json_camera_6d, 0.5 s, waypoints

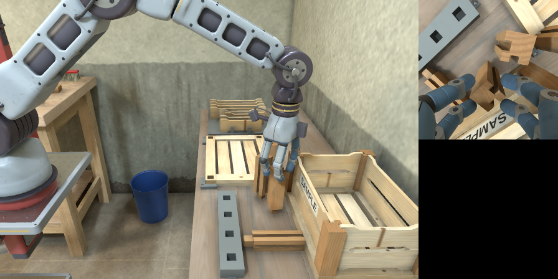R 171 72 715, 1 89 46, 62 -36 69, 31, tips 19 -23 147, 18 23 146, -18 23 146, -18 -24 147. Base. Camera 522, -1 -89 -46
{"arm": {"position": [0.171, 0.072, 0.715], "rotation": [-0.784, -0.277, 0.555, 0.620, -0.364, 0.695], "gripper": 0.031, "thumb": [0.019, -0.023, 0.147], "index": [0.018, 0.023, 0.146], "middle": [-0.018, 0.023, 0.146], "ring": [-0.018, -0.024, 0.147]}, "base": [0.000, 0.000, 0.000]}

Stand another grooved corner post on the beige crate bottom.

{"arm": {"position": [0.171, 0.095, 0.726], "rotation": [-0.784, -0.277, 0.556, 0.621, -0.364, 0.694], "gripper": 0.030, "thumb": [0.019, -0.022, 0.147], "index": [0.018, 0.024, 0.146], "middle": [-0.018, 0.023, 0.146], "ring": [-0.018, -0.022, 0.147]}, "base": [0.000, 0.000, 0.000]}
